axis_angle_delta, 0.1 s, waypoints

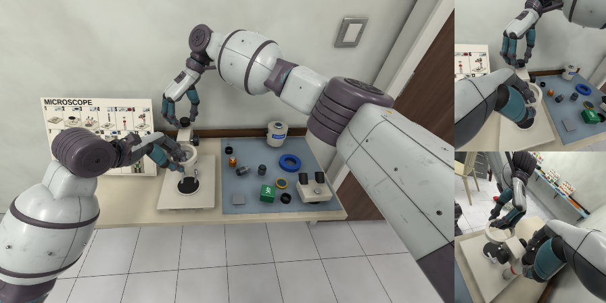R 821 117 967, 0 0 -100, -47 88 0, 35, tips 21 30 153, 34 85 155, 9 86 154. L 646 120 920, 1 -57 -82, -100 -2 0, 5, tips 21 -47 153, 34 -73 154, 9 -72 154. Base. Head -3 43. Camera 232 -4 1351, 73 -4 -68, -5 -100 0

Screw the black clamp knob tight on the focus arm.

right position: -0.1 0.1 0.1; rotation: -0.06 0.02 -1.00 0.8; gripper: 2.9; thumb: 0.0 0.4 0.0; index: 0.0 -0.5 0.0; middle: 0.0 -0.4 0.0
left position: 0.0 -0.1 0.0; rotation: -0.12 -0.15 -0.98 0.1; gripper: 0.0; thumb: 0.0 -1.3 -0.4; index: -0.1 0.7 -0.2; middle: -0.1 0.6 -0.3
base: 0.0 0.0 0.0
head: 0.3 0.0
